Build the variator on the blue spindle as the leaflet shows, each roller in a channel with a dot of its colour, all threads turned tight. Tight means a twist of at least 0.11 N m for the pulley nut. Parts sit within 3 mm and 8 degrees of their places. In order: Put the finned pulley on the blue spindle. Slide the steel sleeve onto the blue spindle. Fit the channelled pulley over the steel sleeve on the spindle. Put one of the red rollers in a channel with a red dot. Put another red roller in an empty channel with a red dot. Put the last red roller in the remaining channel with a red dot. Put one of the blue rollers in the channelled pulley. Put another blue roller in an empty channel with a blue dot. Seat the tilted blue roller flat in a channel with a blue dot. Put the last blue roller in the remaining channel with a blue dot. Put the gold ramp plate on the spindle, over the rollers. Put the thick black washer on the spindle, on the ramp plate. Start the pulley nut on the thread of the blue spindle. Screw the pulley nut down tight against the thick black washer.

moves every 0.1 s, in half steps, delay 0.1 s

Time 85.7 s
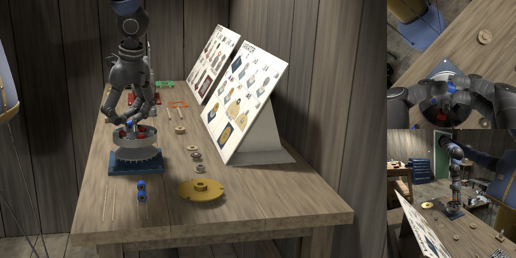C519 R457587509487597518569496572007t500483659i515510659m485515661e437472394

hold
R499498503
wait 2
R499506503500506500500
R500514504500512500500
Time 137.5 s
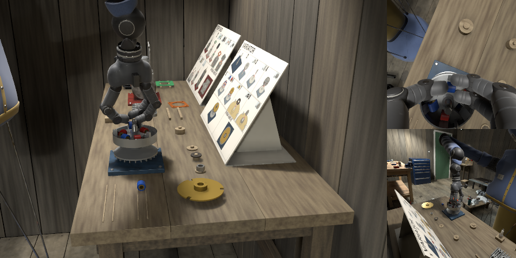C519 R459588510493598521590497544005t500483659i515507659m485515661e435469394

hold
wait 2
R498498504
hold
hold
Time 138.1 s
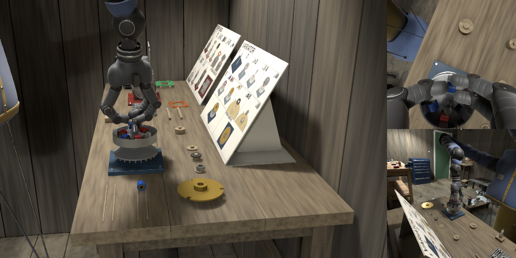C519 R459588510493598521590497544005t500483659i515507659m485515661e435469394

hold
R500504500501502502500
R500508500501504502500
R500510500
R499506503
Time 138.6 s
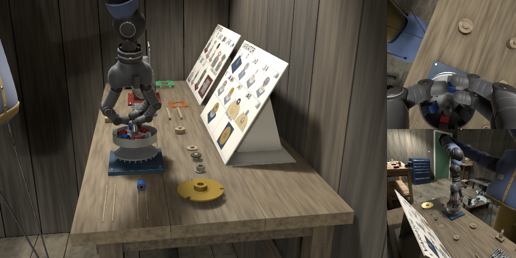C519 R459589510493597522591497542005t500483659i515507659m485515661e435470393

R499506503
R499504503
R498502501
hold
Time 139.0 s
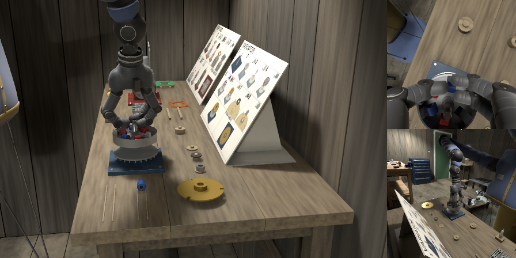C519 R459591510493597522591497542005t500483659i515507659m485515661e436471393

hold
hold
R499498503
R499500503
hold
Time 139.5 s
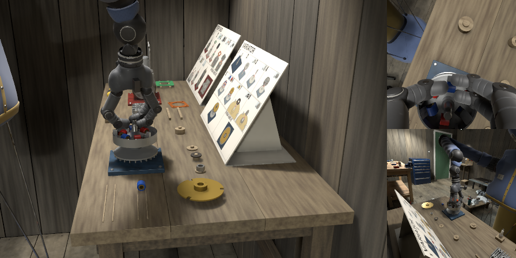C519 R459591510493597522591497542005t500483659i515507659m485515661e436471393

hold
hold
Rt500501500m500498499
Rt500501500m500499500
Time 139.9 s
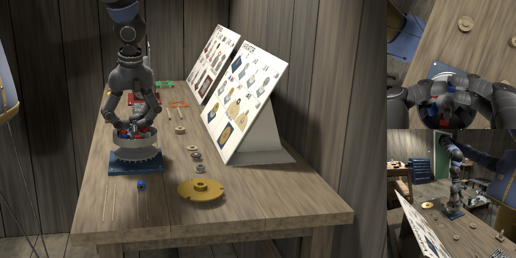C519 R459591510493597522591497542006t500483659i515507659m485515661e436471393

Rt500498500i500502500m500502500
Rt500497499i500503500m500503500
Rt500496499i500504500m500505500
Rt500499500
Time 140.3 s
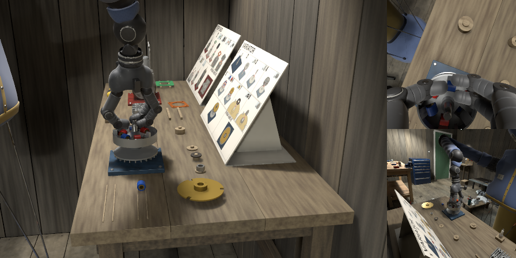C519 R459591510493597522591497542009t500481659i515509659m485516660e436471394

hold
Rm500503501
R499490503m500503502
R499478503m500504502e492486498
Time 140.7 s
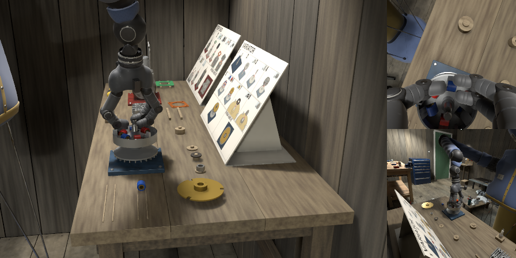C519 R459591510493597522591497542012t500480659i515511659m485518659e436471393

R498474504i500503500m500501501
Ri500506501m500498500
Rt500501500m500497499
hold
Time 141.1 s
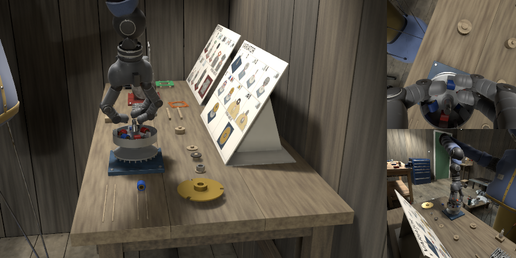C519 R459587511493597522591497542014t500480659i515515660m485519661e435469394

hold
hold
hold
hold
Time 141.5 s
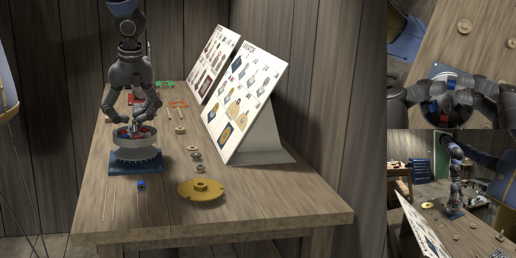C519 R459588510493597522591497542014t500481659i515517660m485518660e435469394

hold
hold
hold
hold
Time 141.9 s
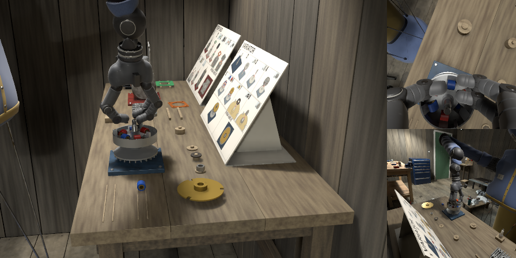C519 R459587510493597522591497542014t500481659i515517660m485518660e435469394

hold
hold
hold
hold
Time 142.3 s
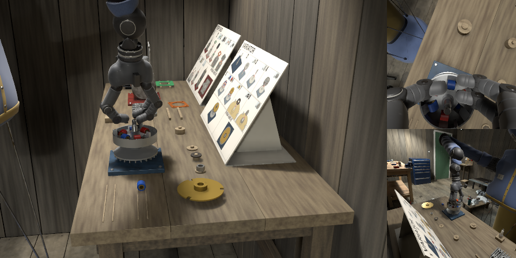C519 R459587510493597522591497542014t500481659i515517660m485518660e435469394

hold
hold
hold
hold
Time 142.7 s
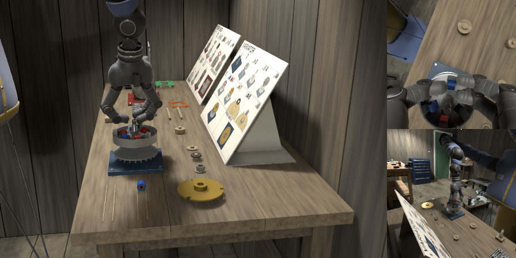C519 R459587510493597522591497542014t500481659i515517660m485518660e435469394

hold
hold
hold
hold
R498462501t500496500i500505500m500504500
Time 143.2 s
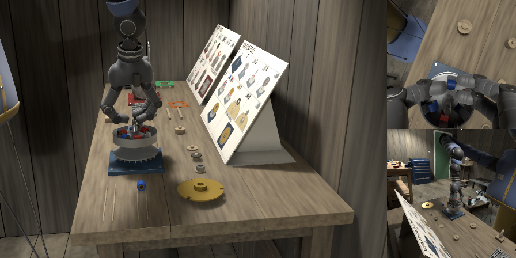C519 R459587510493597522591497542014t500481659i515517660m485518660e435469394

R500430493499492498500
R505434465498468492500e459456482
R509466434494442485500e456464473
R514488415491428485500e458474469
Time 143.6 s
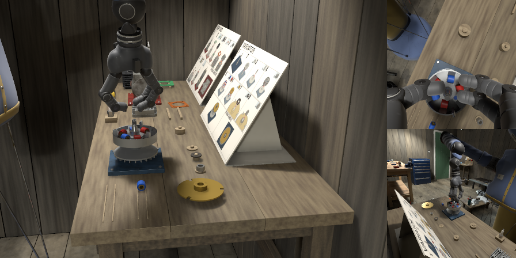C519 R460577505494598520583494555021t500477659i515522660m485521660e427461390

R515496412491424485500e461482470
R516498414489422486500e462482471
R513500413487422487500e464484475
R513504413488422488500e465486477
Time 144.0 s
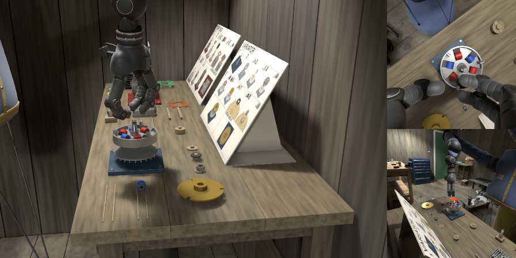C519 R464577486496599512541491591022t500477659i515522660m485522660e419457384

R513516413488424491500
R513538420488430491500
R512562430489436493500
R508584451491456496500e515536491
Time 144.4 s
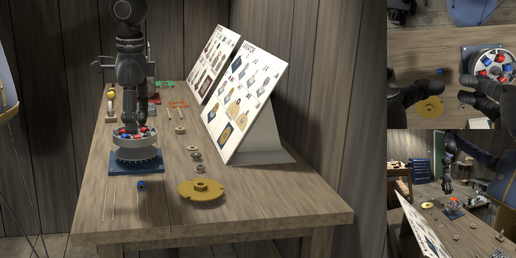C519 R467582469499600504489496599022t500477659i515522660m485522660e415459379

R504594472493474497500e528544500
R499584491
R497564499e524554493
R497534502499500498500e514540492
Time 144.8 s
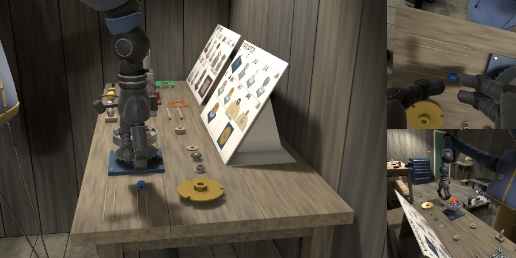C519 R468601463499600501472499596022t500477659i515522660m485522660e420467378

Re505524492
hold
hold
R500512507500502500500
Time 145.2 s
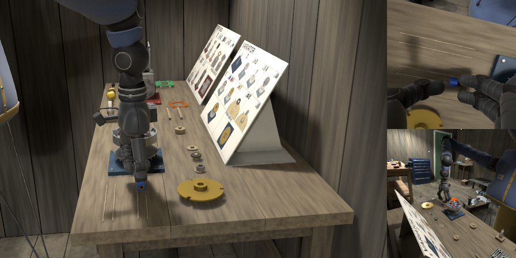C519 R467603463500600500472500596022t500477659i515522660m485522660e421470378

R500526512
R499530510
R499522505
R497512502
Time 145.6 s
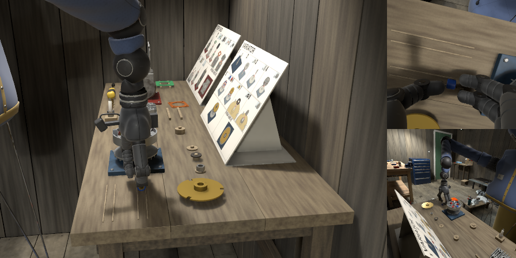C519 R468609464500600500473500596022t500477659i515522660m485522660e424473379

hold
hold
Rt500506500i500495500m500496500
Rt500507500m500495500
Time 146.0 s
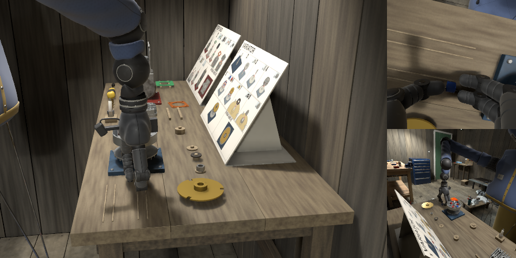C519 R467610464500600500473500596022t500477659i515522660m485522660e424474379

Ri500495500m500495500
Rt500504500i500495500m500495500
Ri500495500m500495500
Rt500498500i500495500m500499500
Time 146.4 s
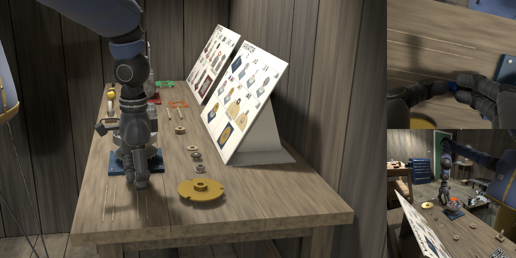C519 R467610464500600500473500596009t500484659i515515660m485516661e424474379

Ri500495500
Ri500495500
Rt500500499i500498499m500499499
Rt500503499m500497499
